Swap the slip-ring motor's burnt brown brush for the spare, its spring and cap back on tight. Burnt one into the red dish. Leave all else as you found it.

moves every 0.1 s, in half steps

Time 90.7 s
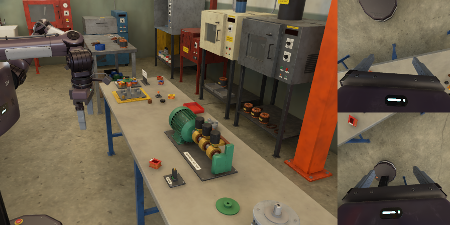C525 R431612471500600500504500400110e355547455 L397635595500600500496500600110e334557636

R496500498 L498498500
R496496498 L498494498
R498486500e506490506 L498486498e506486498
R498472500e506474506 L498472498e506472498
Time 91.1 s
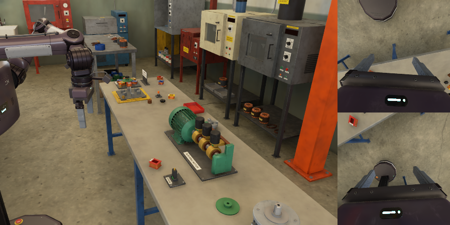C525 R431609471500600500504500400110e355546455 L397632594500600500496500600110e334556636

R496460498e506464506 L496460500e506460498
R496450498e505460512 L496450500e504456496
R496448500e505458514 L498448498e504454494
R496452500e507460511 L498452498e506456494
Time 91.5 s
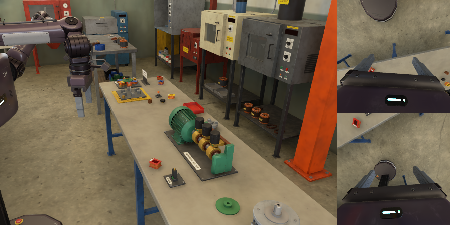C525 R430599471500600500504500400110e355536456 L397622594500600500496500600110e334546636

R498456498e507462508 L498456500e506458496
R498458498e506462506 L498458500e506458498
R498460500e506462504 L496460498e506458498
R496458500e506462506 L496458498e506458498
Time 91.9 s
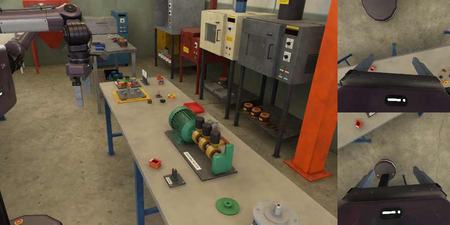C525 R431590471500600500504500400110e355527456 L397613594500600500496500600110e334537636

R496460498e506462506 L498458498e506458496
R496460498e506462506 L498458500e506458496
R498458498e506462506 L498458500e506458498
R498458498e506462506 L496458498e506458498
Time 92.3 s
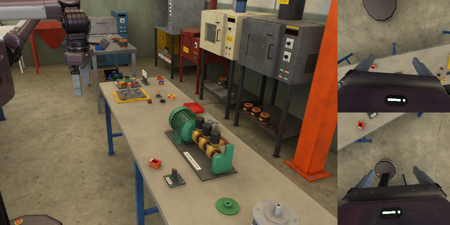C525 R431582471500600500504500400110e355518456 L397605595500600500496500600110e334528636

R496462500e506464502 L496460498e506460498
R496472500e508466495 L498470498e508464499
R496484498e508480497 L498484498e508476497
hold
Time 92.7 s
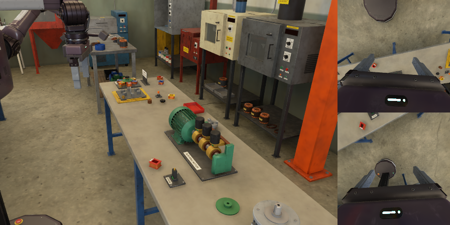C525 R430575471500600500504500400110e356510454 L397599594500600500496500600110e335520636

L498498500
hold
hold
hold
B501500500
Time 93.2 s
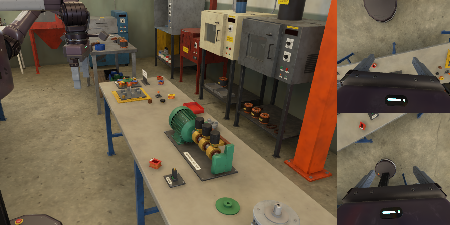C525 R431575471500600500504500400110e355511455 L397599595500600500496500600110e334520636

B504499501
B508497503
B513495505
B517494506
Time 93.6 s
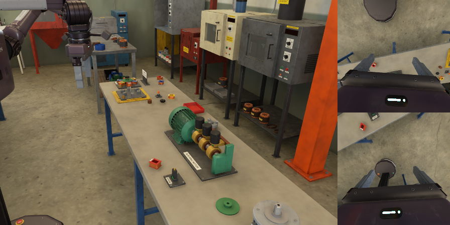C525 R434575471500600500505500400110e360511454 L399598595500600500495500600110e337520635

B521493508
B525491510
B529489511
B532489511
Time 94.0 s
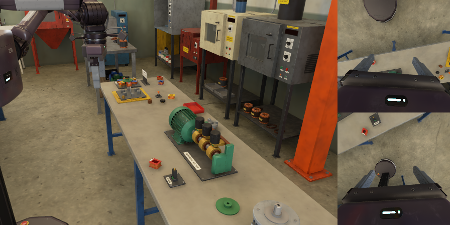C525 R447575472500600500508500400110e372511452 L408599595500600500492500600110e345520633

B535488512
B538487514
B541486515
B543486516
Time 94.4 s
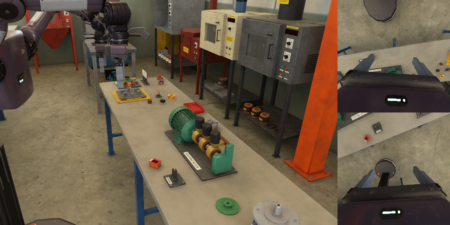C525 R466575473500600500512500401110e393511452 L423599594500600500488500599110e357520631

B545485516
B547484517
B549483518
B550483518
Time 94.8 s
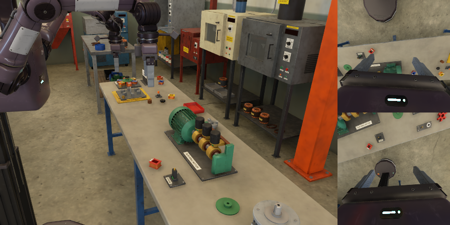C525 R489575477500600500517500402110e417511451 L440598595500600500483500598110e373520628

B550483518
B550483518
B550483519
B550484518
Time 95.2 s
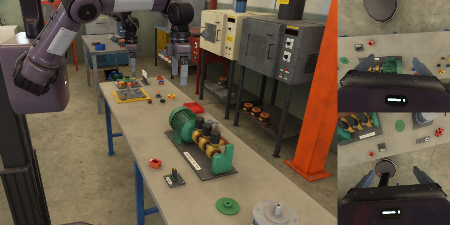C525 R512576481500600500522500402110e444511452 L457599597500600500478500598110e389520626

B549484518
B548484517
B546484517
B544485516
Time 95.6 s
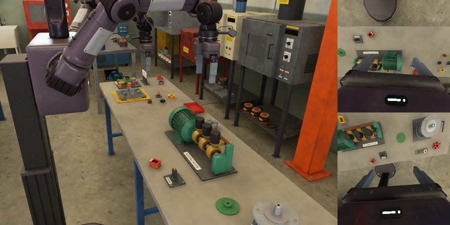C525 R536575487500600500527500404110e469511454 L474598600500600500473500596110e406520626

B542486515
B539487514
B536487514
B533488512
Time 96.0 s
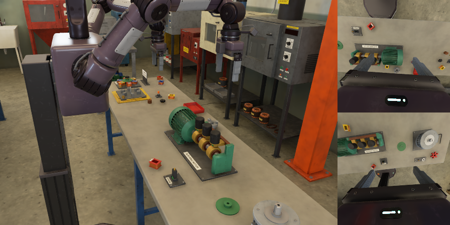C525 R558575493500600500532500405110e490511458 L490598603500600500468500595110e419520626

B530489510
B527490509
B523491509
B519494508
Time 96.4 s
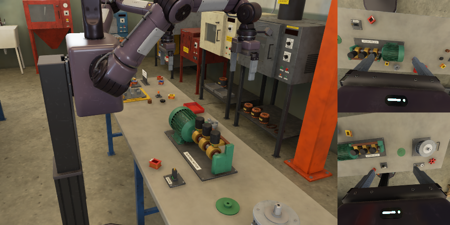C525 R571576497500600500535500406110e505511461 L501598605499600500465500594110e428521626

B514496506
B510498504
B506499502
hold
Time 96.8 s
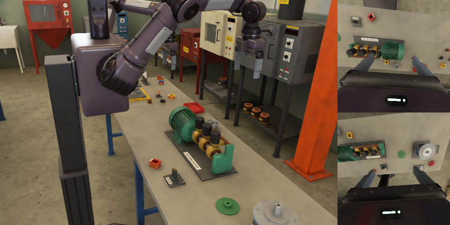C525 R576575500500600500536500407110e510511462 L504598606500600500464500593110e432521626

hold
hold
hold
hold
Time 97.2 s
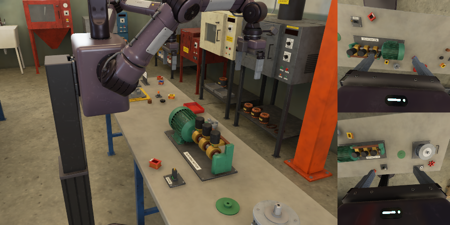C525 R576575500500600500536500407110e511511462 L505598606500600500464500593110e432521626

hold
hold
hold
E502503
E513517
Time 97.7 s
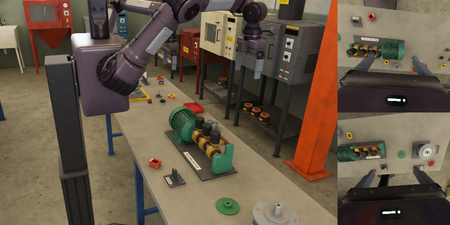C525 R576575500500600500536500407110e511511462 L505598606500600500464500593110e432521626

E525534
E530541
hold
hold
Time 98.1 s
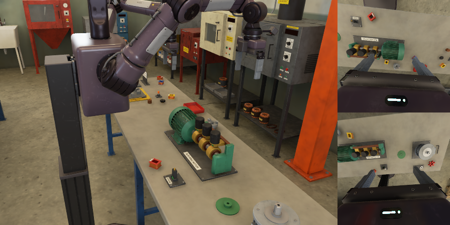C525 R576575500500600500536500407110e511511462 L505598606500600500464500593110e432521626

hold
hold
hold
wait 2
R491516518 L505516504500516500500
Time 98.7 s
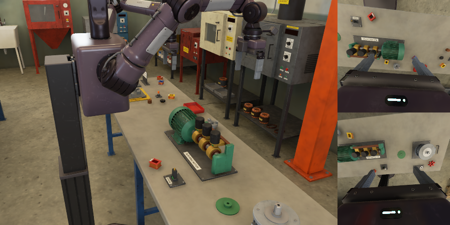C525 R576575500500600500536500407110e511511462 L505598606500600500464500593110e432521626

R485534533e506506496 L514534508500530500500
R479550548500502500500e512510496 L520540510500536500500
R476558557500502500495e522520498 L519540512500538500493
R473568565500502500500e529528503 L518538509501536498500
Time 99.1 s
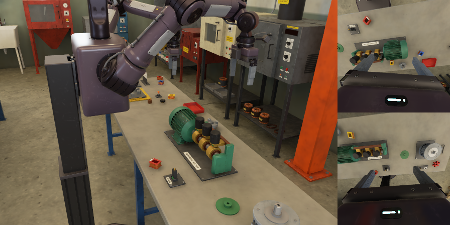C525 R574584508500600500536500407110e514513461 L508605608499600500485500599110e437522626

R471574568500504500487e531530510 L518538509499536497482
R469574569e531532519 L518538509498538499500e530520505
R471574570501502498478e529534524 L518540509500536500489e534524507
R471574570 L518540509501536498500e533522504
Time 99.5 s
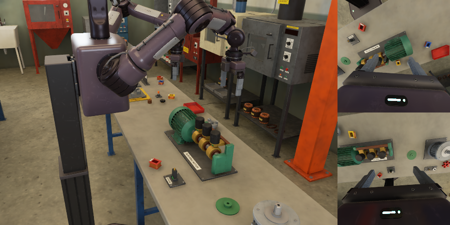C525 R567602524500600500533500406110e520520466 L514615610499600500517500599081e443526627

R469574569500502500470 L520538510501536498489e530526505
R469574569e534554541 L518538509500536500500e532530506
R471574570502502501461 L518538509500536500489e531532508
R473576569502504501500 L518538509501536498500
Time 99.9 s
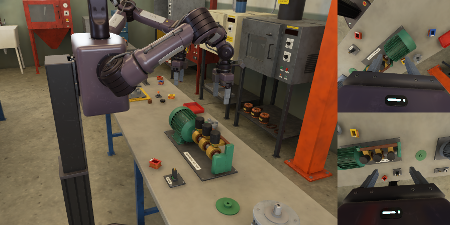C525 R561619539500600500532500405082e526530476 L519623611500600500543500590058e449532629

R471576568501504498482e520562553 L518540509501536498490e528524500
R470578566 L518538509500536500500e530526499
R474580561500502500500 L518538509500536500489e530532501
R480580552e509570549 L519538507500538500500e528532500
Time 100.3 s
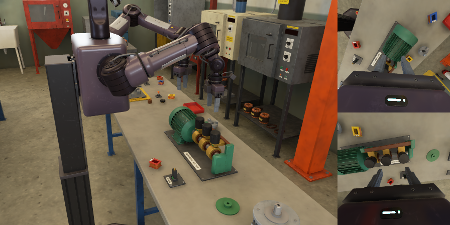C525 R556637554500600499530500404064e529543488 L523632613500600500566500575037e454538629

R482580542501502498500 L518540509500538500497e527534502
R487572527 L519538507499536497500
R492558516e505554515 L517538506499536497500e527530496
R493542506 L518538509501536498500e528530494
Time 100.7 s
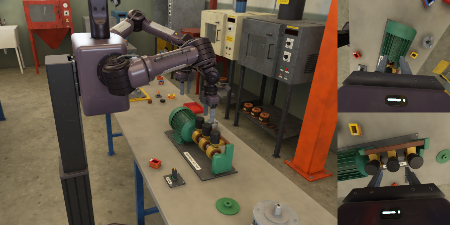C525 R554652560500600500529500404064e530556495 L528641615500600500585500553034e459544630

R496528500 L518538509500534500500e530526490
R497512501 L514530508500524500500e525520490
L509522505501514498500e517518494
L503512503e510512497
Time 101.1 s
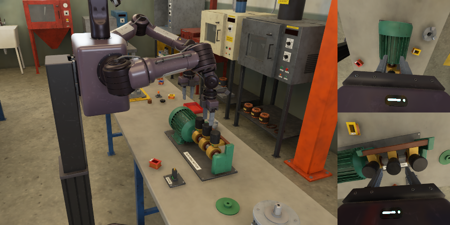C525 R553656560500600500529500404064e530559495 L532648616500600500593500536034e463549629

hold
hold
R497500501
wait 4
L495500502
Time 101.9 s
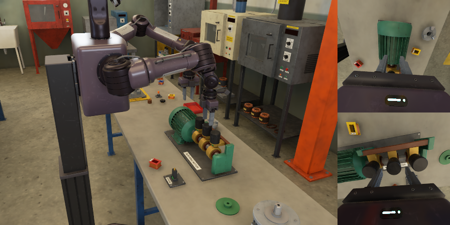C525 R553656560500600500529500404064e530559495 L532648616501600500593499536034e463549629

R495498502
hold
hold
hold
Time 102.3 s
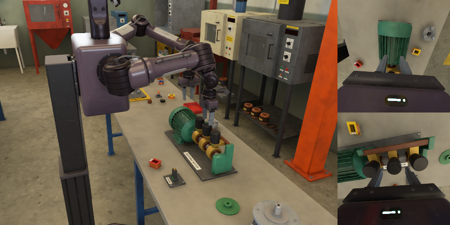C525 R553656561500600500529500404064e530559496 L532648616501600500593499536034e463549629

R496510500
R496522500
R496534500e504532500
R497540501e504542501
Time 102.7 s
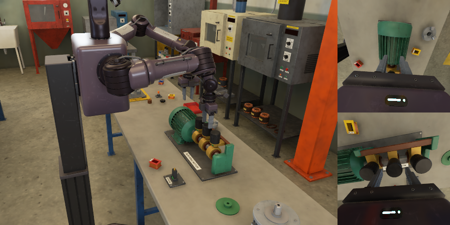C525 R553662561500600500529500404064e531562496 L532648616501600500593499536034e463549629

R496542499
R496538500500500500500
R497530501
R497520501
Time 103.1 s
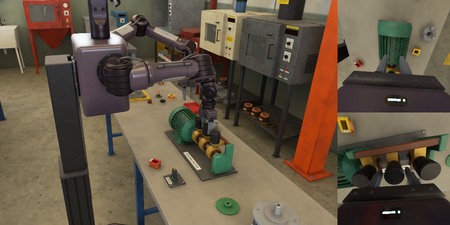C525 R553669560500600500529500404064e530569497 L532648616501600500593499536034e463549629

R497510501
hold
hold
R496500500500500500472
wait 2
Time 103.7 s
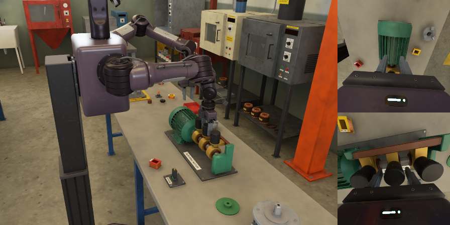C525 R553670561500600500529500404064e530570497 L532648616501600500593499536034e463549629

hold
hold
R497498503
R497498503500492500500
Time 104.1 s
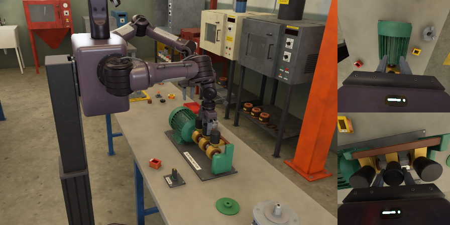C525 R553670560500600500529500404048e530570497 L532648616501600500593499536034e463549629

R497498503502454501500
R497498503502412501500
R497498503500392500500e492468514
R496498505500388500500
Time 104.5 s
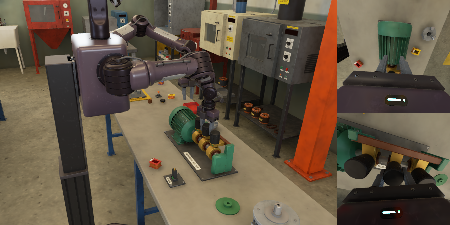C525 R553670560500600500574500432048e529566499 L532648616501600500593499536034e463550629

R496498505500388500500e495488509
R496498505500388500500e499500502
R496498505500390500500e499500502
R493498506500390500500e499502502
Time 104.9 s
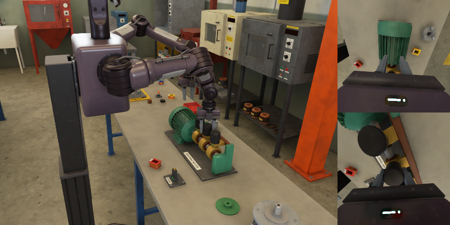C525 R553670560500600500600500499048e529564499 L532648616501600500593499536034e463550629

R493498506500388500500e499500504
R493498506500388500500e499500504
R492498505500390500500e499502502 L495500502
R492498505500390500500e499502502
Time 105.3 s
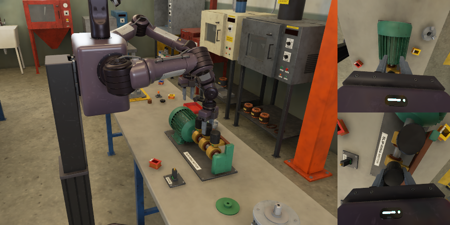C525 R554670560500600500560500580048e529563499 L532648616500600500593500536034e463549629

R492498505500388500500e499502502
R490498503500388500500e500504500
R490498503500390500500e500504500
R490498503500388500500e500504500
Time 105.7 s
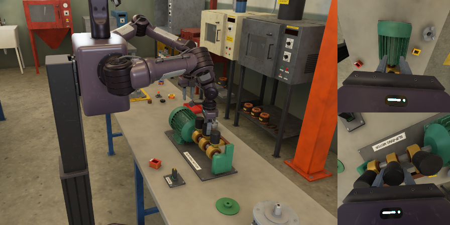C525 R554670560500600500481500598048e529563499 L532648617501600500593500536034e463549629

R490498503500388500500e499502502
R491498501500390500500e500504500
R491498501500390500500e499500502
R492498499500388500500e500500500
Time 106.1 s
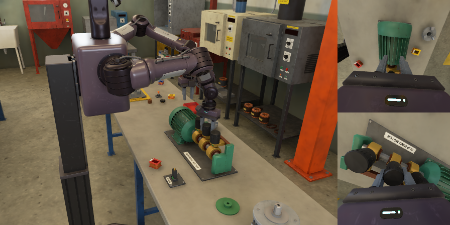C525 R553670561500600500415500552048e529563500 L532648617501600500593500536034e463549629

R492498499500388500500e500500500
R492498499500390500500e500502500
R494498500500390500500e503500499
R494498500500390500500e499500502
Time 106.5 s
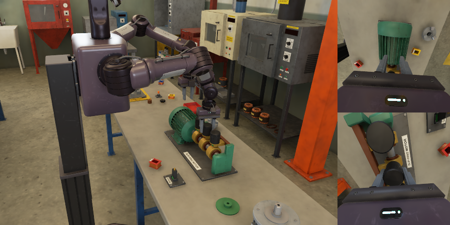C525 R553670561500600500404500472048e529563500 L532648616501600500593500536034e463549629

R494498500500388500500e499494502
R496498500500390500500
R496498500500390500500
R497498501500398500500
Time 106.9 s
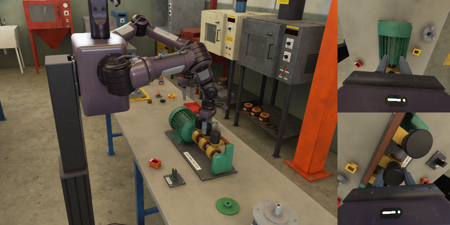C525 R553670560500600500457500410048e527560502 L532648616501600500593499536034e463549629

R497498501500436500500
hold
hold
hold
R497498501500500500510
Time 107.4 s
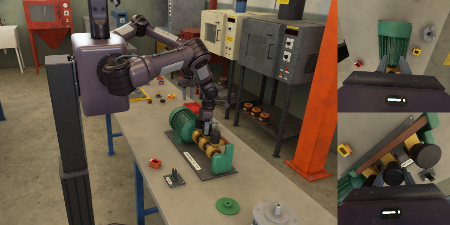C525 R553670560500600500484500401048e526557503 L532648616501600500593499536034e463549629

R497498501500500500509
hold
hold
hold
hold
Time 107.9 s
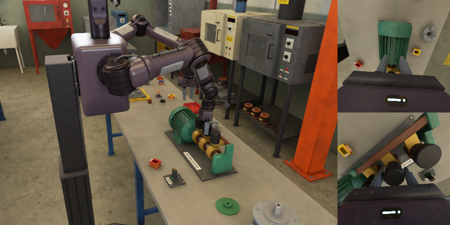C525 R553670560500600500484500401057e526557503 L532648616501600500593499536034e463549629

R497500501500524500500
R497500501500568500500
R498500499500596500500
R498500499500606500500
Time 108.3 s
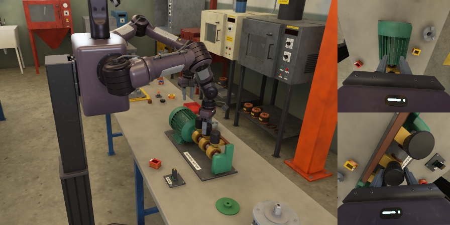C525 R553670561500600500444500417057e528561501 L532648616501600500593499536034e463549629

R496500500500608500500
R497500501500606500500
R497500501500606500500
R498500499498608499500
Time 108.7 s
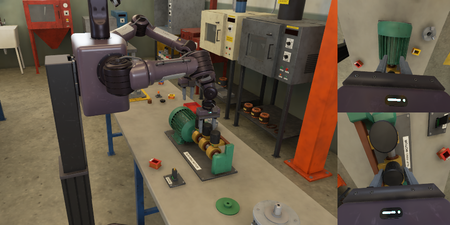C525 R553670561499600501401500484057e530567498 L532648616501600500593499536034e463549629

R496500500498606499500
R496500500500606500500
R497498501500608500500
R497498501500608500500
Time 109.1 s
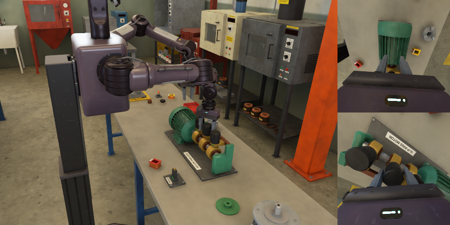C525 R553670560500600500421499561057e531573496 L532648616501600500593499536034e463549629

R497500501500606500500e501512503
R497500501498606499500e496498505
R497498501498606499500
R496500500500606500500e501506498
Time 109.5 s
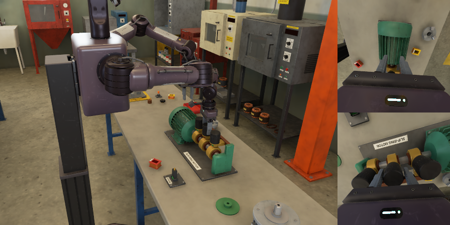C525 R553670561500600500489500599057e531575495 L532648616501600500593499536034e463549629

R498500499500608500500e500496500
R499498502500608500500e499494504
R497498503500606500500e499500504
R496500500500606500500e501500503
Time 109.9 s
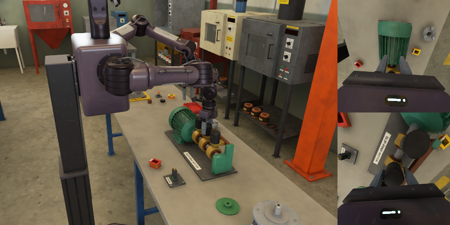C525 R553670561500600500564500576057e531575495 L532648616501600500593499536034e463549629

R496500500500608500495
R497500501500608500500e499504502
R498500499500584500500
R497498501500540500500
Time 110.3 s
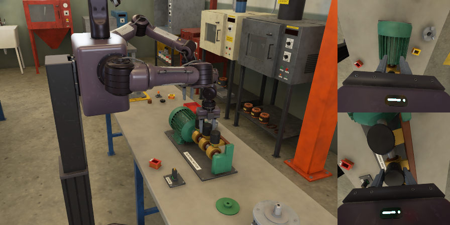C525 R553670561500600501599500512052e531575495 L532648616501600500593499536034e463549629

hold
hold
R497498501498498499488
hold
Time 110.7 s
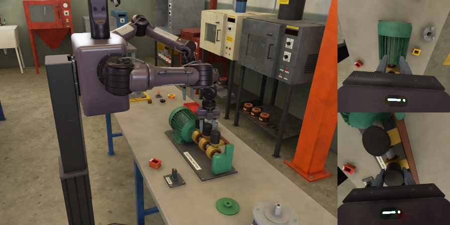C525 R553670561500600500600500508048e531576495 L532648616501600500593500536034e463549629

R494498500500500500500
hold
R494498500500476500492
R494498500500432500500
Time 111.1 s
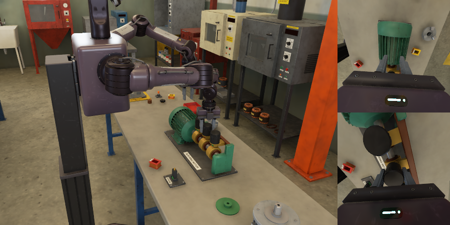C525 R553670561500600500599500515047e531575495 L532648617501600500593500536034e463549629

R494498500500402500500
R496498500500392500500e498470512
R496498500500390500500
R496498500500390500500
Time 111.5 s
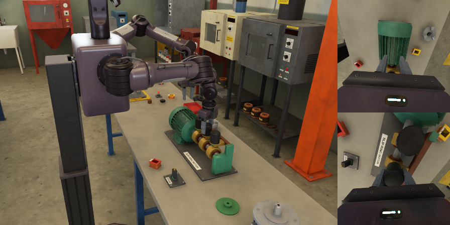C525 R553670560500600500569500573047e530569497 L532648616501600500593499536034e463549629

R496498500500392500500
R495498502500394500500
R495498502500394500500
R497498503500394500500e494484510
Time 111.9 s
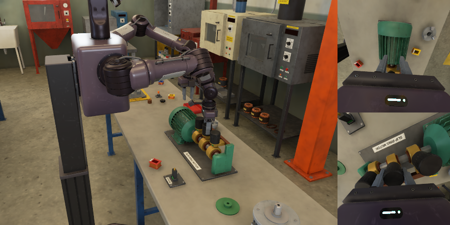C525 R553670560500600500494500600047e529564499 L532648616501600500593499536034e463549629

R497498503500392500500e499494504
R497498503500392500500e503500499
R497498503500394500500e503502499
R497498503500394500500e503502499
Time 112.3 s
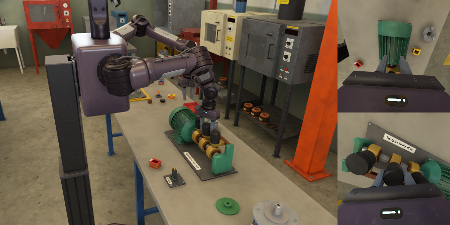C525 R553670560500600500417500556047e529563500 L532648616501600500593499536034e463549629

R494498504502392501500e500500500
R494498504502392501500e501506498
R494498504500392500500e499502502
R494498504502392501500e500500500
